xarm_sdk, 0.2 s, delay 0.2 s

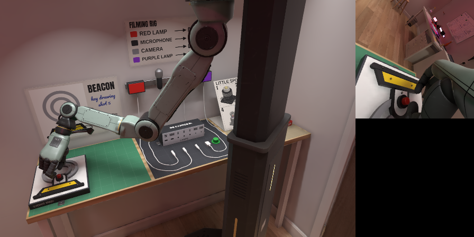R 571 380 875, 26 18 -95, -50 86 2, 10, tips 23 35 129, 24 77 131, 8 53 89, -13 49 79. Base. Camera -313 674 1493, 55 -70 -45, -80 -60 -3
arm.set_servo_cartesian([570.6, 380.4, 875.1, 178.6, 18.2, -150.2])
arm.set_gripper_position(76)
arm.move_thumb(22.5, 35.4, 129.2)
arm.move_index(23.7, 76.8, 130.6)
arm.move_middle(8.3, 52.8, 89.1)
arm.move_ring(-13.4, 48.9, 79.1)
base.move(0.0, 0.0, 0.0)

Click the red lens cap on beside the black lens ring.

arm.set_servo_cartesian([564.4, 371.4, 921.6, 178.0, 19.5, -150.4])
arm.set_gripper_position(172)
arm.move_thumb(22.0, 25.8, 129.1)
arm.move_index(22.1, 86.6, 130.6)
arm.move_middle(8.3, 52.8, 89.5)
arm.move_ring(-13.4, 48.9, 78.4)
base.move(0.1, 0.0, 0.0)
